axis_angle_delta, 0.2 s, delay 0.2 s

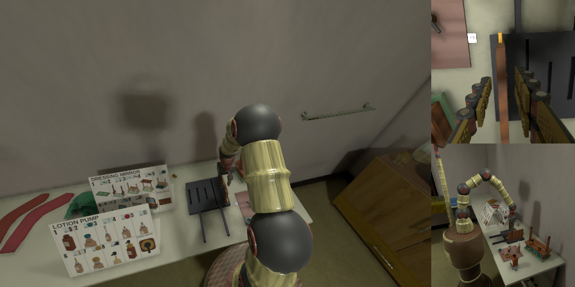R 478 -206 172, -1 1 -100, 33 94 1, 32. Base. Head -33 43. Camera 46 144 1016, 61 -40 -68, -55 -84 0

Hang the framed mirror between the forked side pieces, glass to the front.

position: 0.0 -0.1 -2.6; rotation: -0.66 -0.75 0.11 0.2
base: 0.0 0.0 0.0
